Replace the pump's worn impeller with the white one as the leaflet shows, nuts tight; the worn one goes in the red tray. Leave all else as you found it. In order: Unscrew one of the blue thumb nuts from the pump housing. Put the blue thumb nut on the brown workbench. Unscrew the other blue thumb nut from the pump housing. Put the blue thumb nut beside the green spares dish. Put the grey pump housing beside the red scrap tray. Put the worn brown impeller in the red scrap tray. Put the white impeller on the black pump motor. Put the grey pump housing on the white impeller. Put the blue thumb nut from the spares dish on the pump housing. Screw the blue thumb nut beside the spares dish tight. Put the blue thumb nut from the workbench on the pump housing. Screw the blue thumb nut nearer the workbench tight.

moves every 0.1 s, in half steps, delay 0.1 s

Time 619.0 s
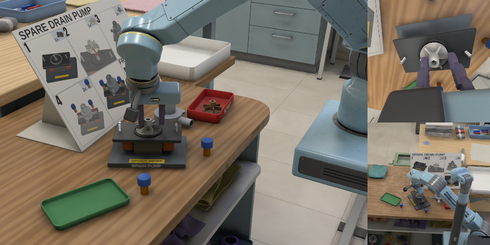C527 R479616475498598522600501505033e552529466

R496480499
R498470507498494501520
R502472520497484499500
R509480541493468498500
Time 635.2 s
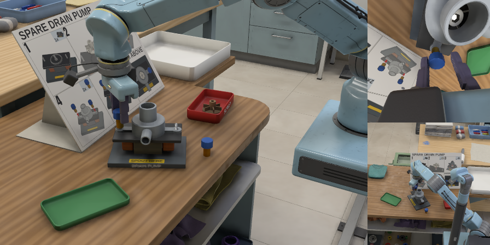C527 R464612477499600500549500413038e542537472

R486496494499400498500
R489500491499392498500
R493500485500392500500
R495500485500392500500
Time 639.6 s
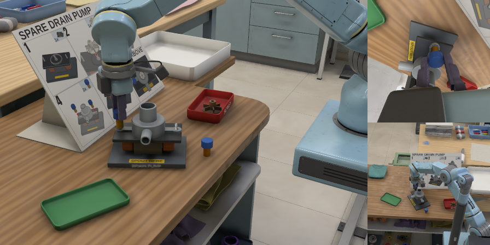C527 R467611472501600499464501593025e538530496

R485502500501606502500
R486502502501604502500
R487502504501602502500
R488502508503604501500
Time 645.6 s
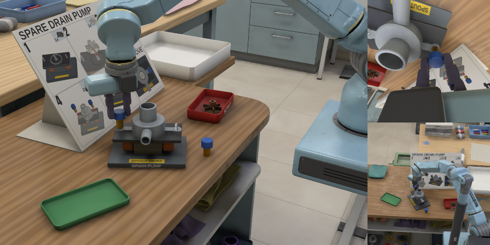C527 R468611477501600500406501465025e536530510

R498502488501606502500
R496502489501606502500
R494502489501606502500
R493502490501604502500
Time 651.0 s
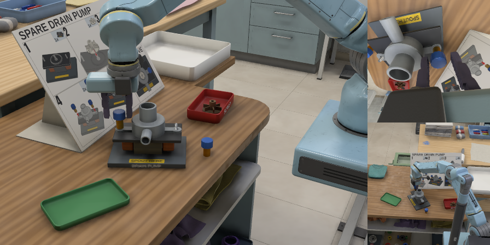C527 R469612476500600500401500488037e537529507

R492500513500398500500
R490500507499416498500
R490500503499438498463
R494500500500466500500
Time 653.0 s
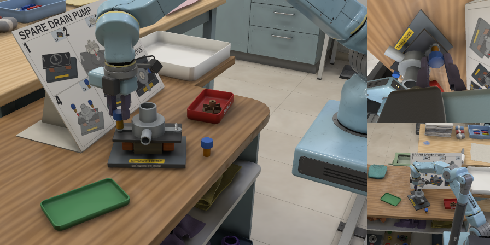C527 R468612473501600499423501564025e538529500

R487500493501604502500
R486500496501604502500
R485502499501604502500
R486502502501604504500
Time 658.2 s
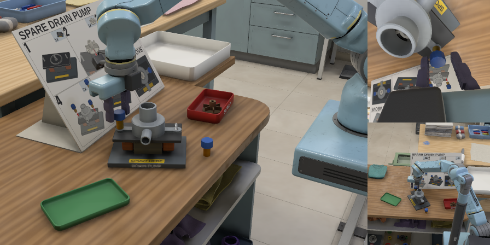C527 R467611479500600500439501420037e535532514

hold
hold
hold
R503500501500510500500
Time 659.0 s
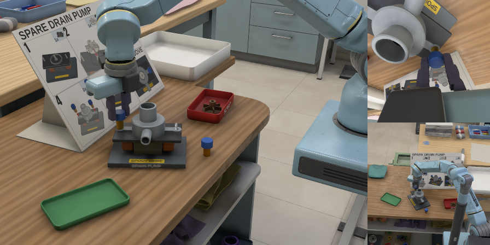C527 R468612478500600500421501439025e535531512

R503500489501604502500
R500500487501606502500
R496500489501606502500
R494500487501606502500
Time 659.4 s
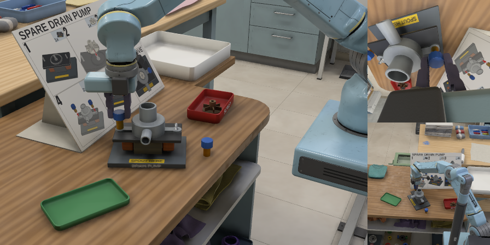C527 R468612475501600500401501514025e537530505

R493500490501608502500
R489500491501606502500
R487500493501608502500
R486500494501606504500
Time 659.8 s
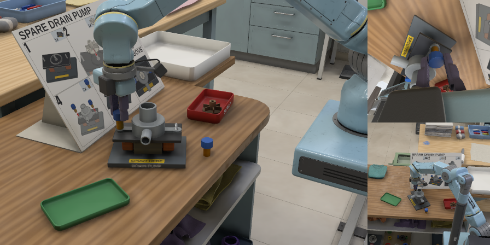C527 R467612473501600499443501582025e538530498

R485500499501606504500
R485500500501606502500
R486500502501608502500
R487500504501608502500
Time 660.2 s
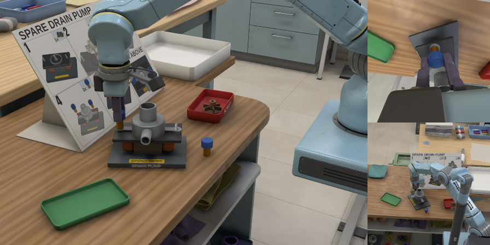C527 R465612472501600499520501598025e538531492

R488500508501608502500
R488500510501608502500
R491500511501606502500
R493500513503606501500
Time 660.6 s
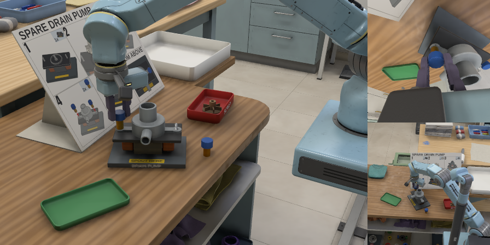C527 R463612473500600499586500551025e538534486

R497500511503606501500
R500500513501604504500
R501500510501584504500
R501500508501560504500
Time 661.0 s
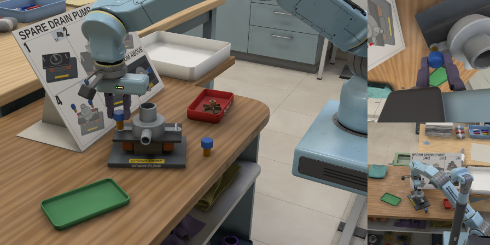C527 R462612475501600499597499474025e539535480

R502500506501548504500
R502500506501546504500
R502500506503546503500
R504500505503548503500
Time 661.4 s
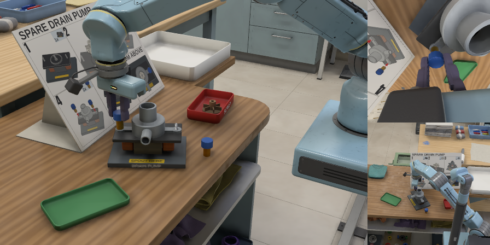C527 R463612476501600499579499438025e540536477

R503500503503548503500
R503500503503546503500
R503500501501530502500
R501500502501514502500
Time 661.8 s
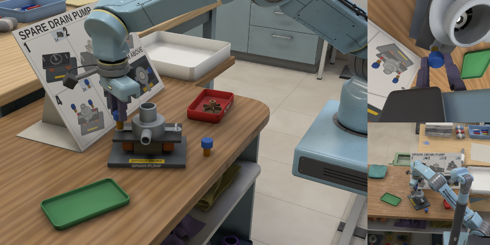C527 R463612477501600500557500418025e541537474

hold
hold
R500500500500502500515
hold
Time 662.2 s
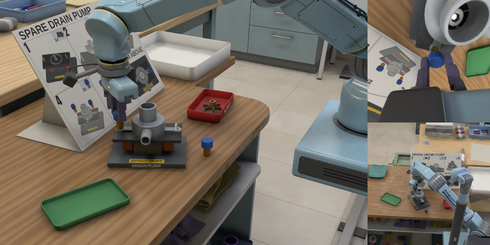C527 R464612477500600500549500413025e541537474

hold
hold
R500492500
R499474503
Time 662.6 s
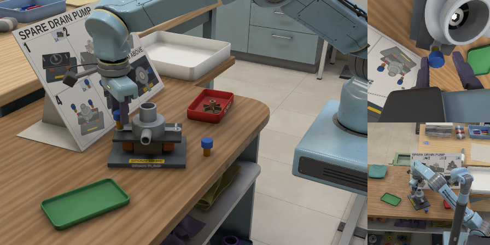C527 R463612477500600500548500413040e541537474

R503450503500492500500
R515428500500476500500
R532428494500452500500
R550454493502422499500
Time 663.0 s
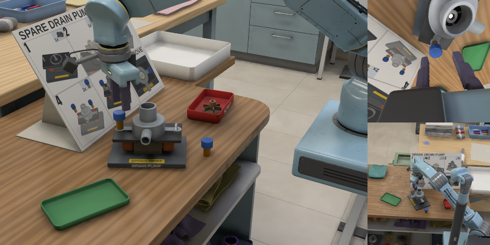C527 R465602478500600500556500417040e544532476

R562482491502404499500
R570502488501394497500e550444518
R572516488501392497500e544454520
R569528487499396498500
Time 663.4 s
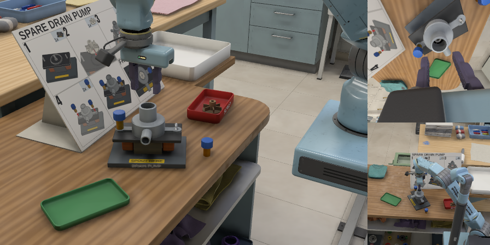C527 R478596476499600500596501471040e555518480

R570534488499396498500
R568538489501396497500
R568544489501396497500
R570548488499394498500
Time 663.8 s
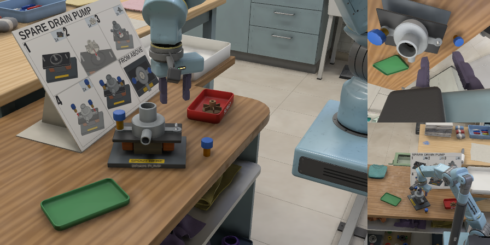C527 R493603473499600500587501549040e562511486

R568550489500398500500
R566552490502402499500
R556550491502416499500
R537540492499442498500
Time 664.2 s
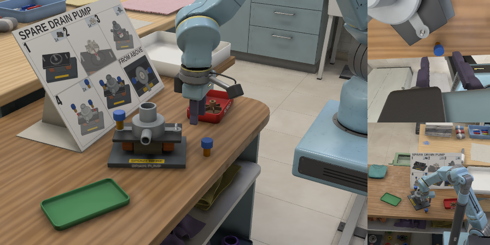C527 R508615471499600500526500597040e564508491

R522526497499468498500
R510512499500486500500
hold
hold
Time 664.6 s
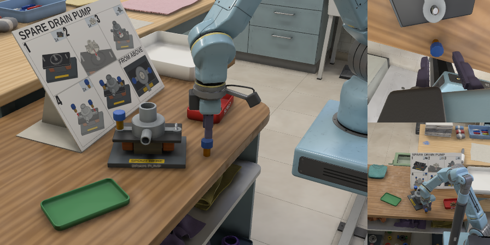C527 R514621470500600499496501600040e563509492

hold
R500518500
R500536500
R501536504
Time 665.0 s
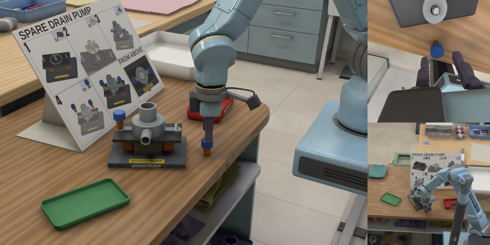C527 R514624470500600499496501600040e562509491

R502526508
R500514506
hold
hold
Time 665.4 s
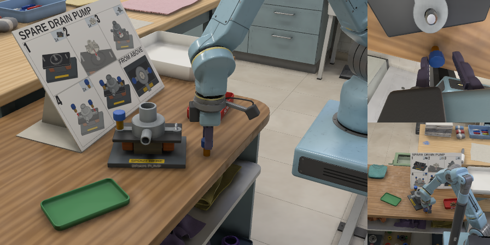C527 R514629471500600499497501600040e558512490

R500498500500500500460
hold
hold
hold
hold
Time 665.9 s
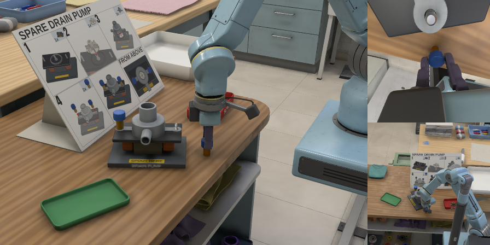C527 R514628471500600499497501600026e558512491

hold
hold
hold
R500484500500492500500
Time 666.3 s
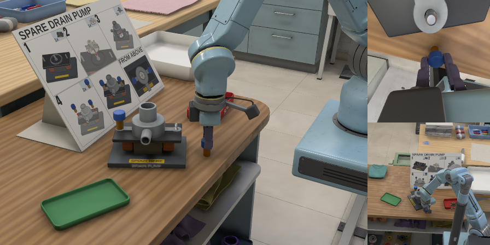C527 R514628471500600499497501600025e558512491

R496468501500480500500
R489454504500450500500
R483450505500418500500
R480452509500406500500
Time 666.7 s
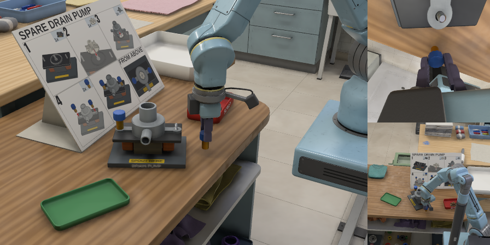C527 R513622471500600499477501597025e560509494

R480456509502404499500
R480462509502402499500
R478464509500400500500
R480468509499402498500e495498531
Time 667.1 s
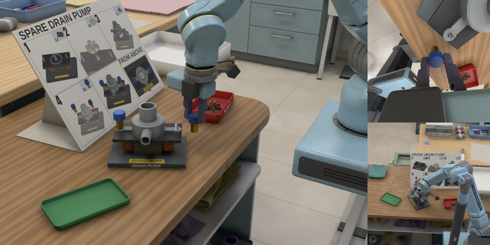C527 R508612473500600500417500556025e561507503

R480470509499402498500e494500527
R479474507500402500500
R480478509500402500500
R480484509500402500500
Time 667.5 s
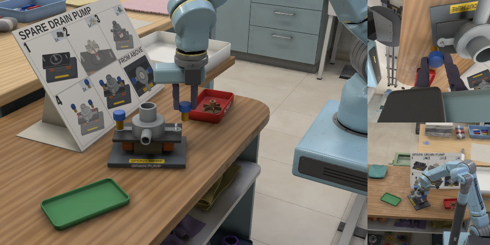C527 R503605475500600500401501484025e560507510

R478490509500398500500
R482502508500414500500
R489518504500444500500
R494518502500470500500
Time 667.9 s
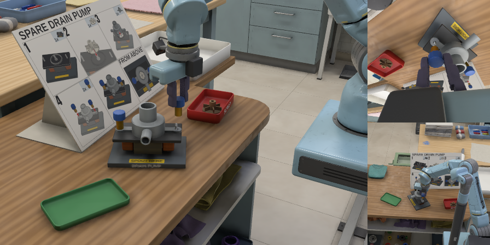C527 R499603477500600501437500423025e556510517

R498508501500488500500
hold
R500500500
hold
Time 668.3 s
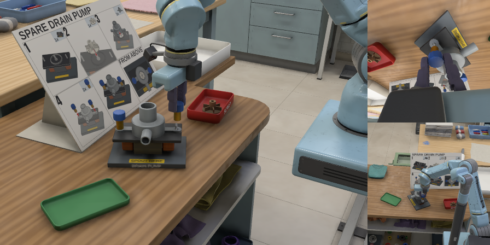C527 R498606477500600501448501414025e554512518

R498506501
R498516501
R498522501
R500526500
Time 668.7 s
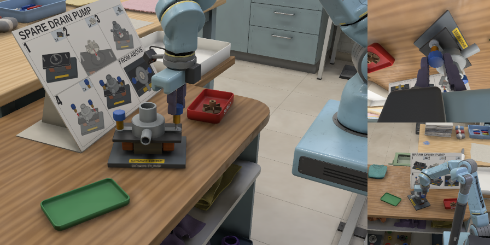C527 R498608478500600501448501415025e553512518

R500520500
R500508500
hold
R502504499499500498500
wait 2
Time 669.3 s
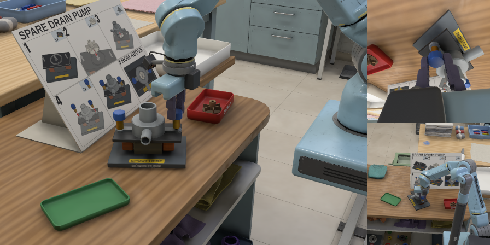C527 R498611478500600501448500415025e551514518

R503504497499528498500
R506504494499572498500
R508504491500596500500
R505504490500604500500
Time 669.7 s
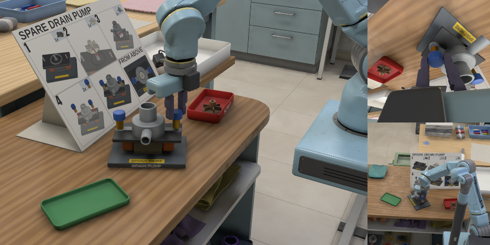C527 R498611477500600501422500438025e552513515

R503504489498606501500
R502504487498608501500
R498504488498606501500
R496504487500606500500
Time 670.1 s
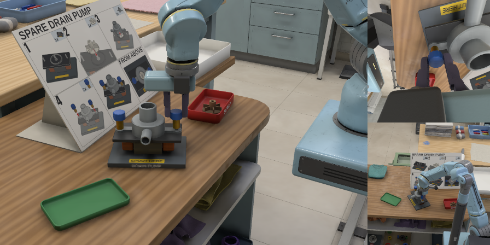C527 R499611475501600500400501502025e555511508

R494504487500608500500
R490504488499606503500
R489504491501604502500
R487504493501606502500
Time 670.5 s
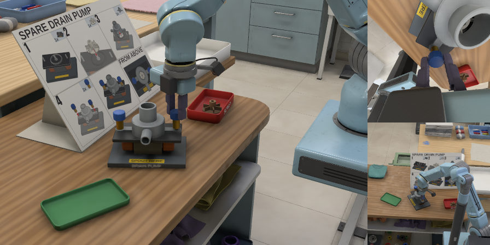C527 R498611472501600500440501580025e557511501

R486504496501606502500
R485504499501604502500
R485504500501604502500
R486504502501606502500
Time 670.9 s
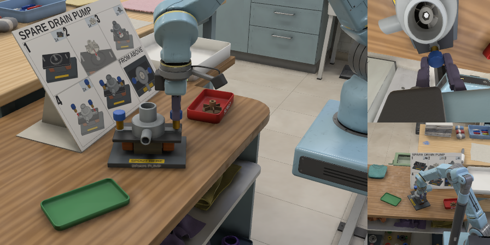C527 R496611471501600499515501599025e557511493

R487504504501608502500
R488504508501606502500
R490504509501604502500
R493504511501606502500
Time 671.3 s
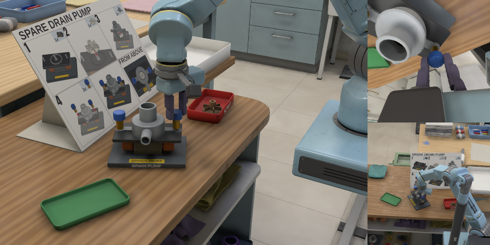C527 R494611472500600499581500558025e558513487

R495504512501606502500
R497504511503608501500
R500504513503608503500
R502504512501604504500e513512456
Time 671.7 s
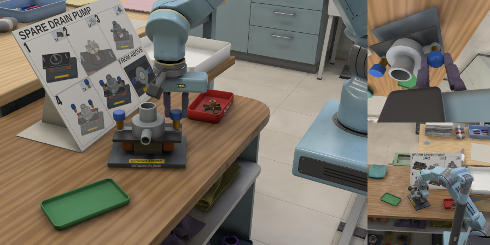C527 R493611475500600500598500482025e560514480

R506504511501606502500
R507504508501606504500
R506504506501580504500
R503504501503538501500
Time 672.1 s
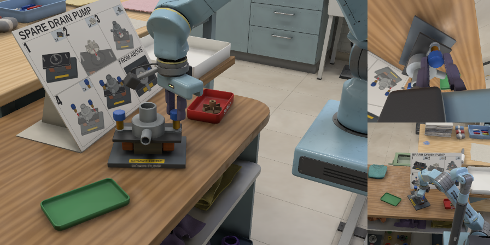C527 R494611477500600499558499419025e563517471

hold
hold
R500504500503500501512
hold
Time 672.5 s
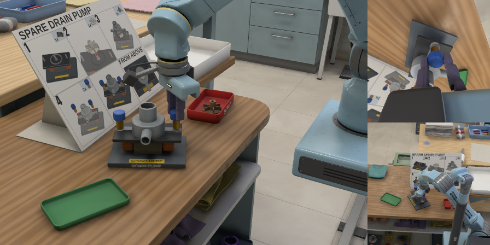C527 R494611477501600499551499414025e563517469

hold
hold
R499500498500490500500
R493498498500448500500
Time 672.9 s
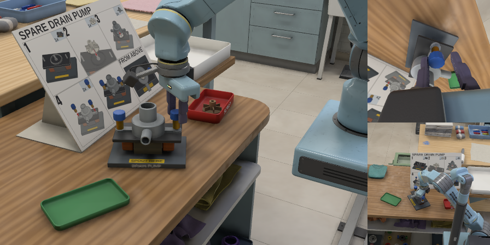C527 R494612477500600501552500414037e563518469

R486498496500410500500
R487498493499394498500
R492498488499392498500
R495498485500392500500
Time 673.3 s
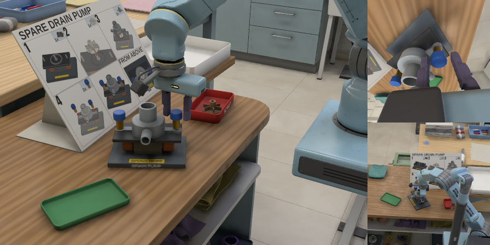C527 R492611476500600500594500465037e561516475

R499500484500392500500
R501500485499392498500
R506500486501392497500
R508500487502390499500
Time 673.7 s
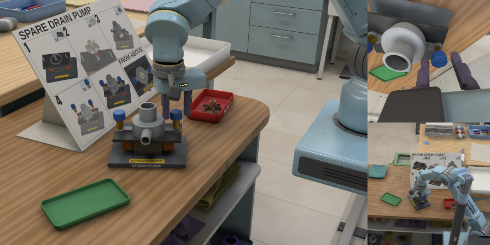C527 R492611472500600500589500546037e559514483

R512500490500392500500
R515500493499392498500
R515500495499392498500
R516500497500392500500
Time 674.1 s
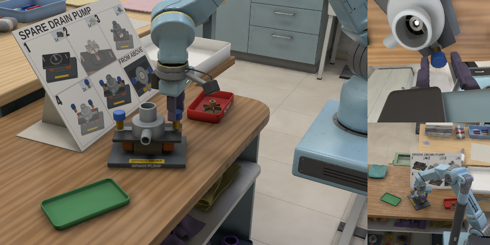C527 R495611470500600500525500597037e558512490

R515500501500392500500
R516500505500392500500
R515500508500392500500
R512500511500392500500
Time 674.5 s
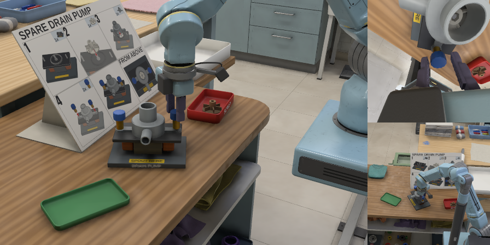C527 R498611471500600499455501589037e557511498

R508500512500392500500
R507500515500392500500
R505500515502392499500e495502531
R501500516502392499500e493504532
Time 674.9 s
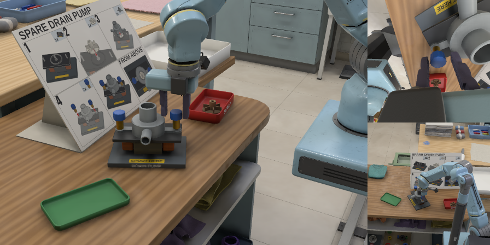C527 R500611474500600500401500516037e556510506

R499500515499392498500e490506535
R495500516499392498500
R491502511500398500500
R489500506500420500500
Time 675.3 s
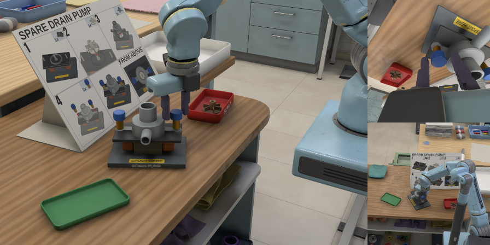C527 R499611478500600501422501438037e554512514

R490500501500444500463
R496500499500472500500
R500500500500492500500
hold
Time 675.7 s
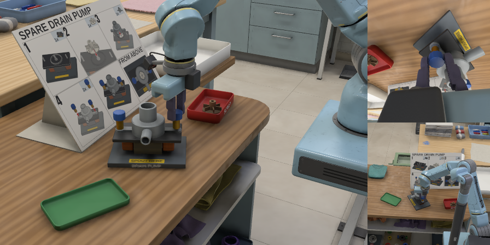C527 R498611478500600501448501415027e552514518

R501500502
hold
R503500501500512500500
R503500497500550500500
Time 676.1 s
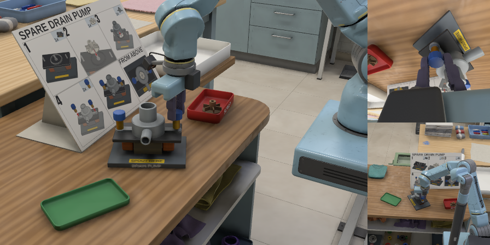C527 R498611478500600501448501415025e551514518

R506500494500588500500
R505500490498604501500
R505500490498604501500
R501500489500604500500
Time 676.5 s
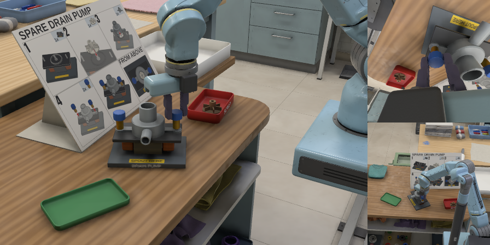C527 R499611476501600500407501464025e553512513

R498500488500606500500
R496500489501606502500
R494500489501604502500
R493500490501602502500
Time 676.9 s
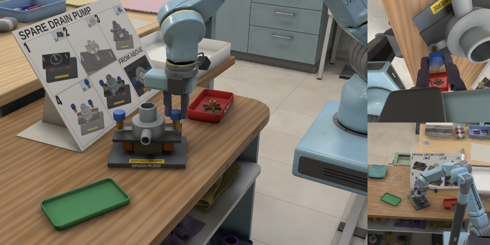C527 R499611473501600500409501542025e556511505

R491500490501604502500
R489500493501604502500
R488500495501602502500
R487500498501602502500
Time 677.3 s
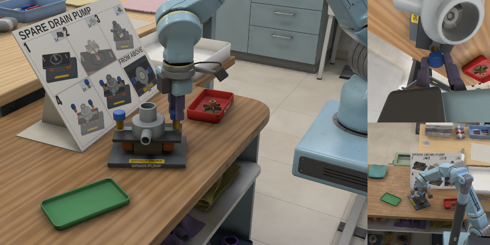C527 R497611472501600499467501594025e557511498

R485500500501604502500
R486500502501606502500
R487500504503606501500
R487500506503604501500
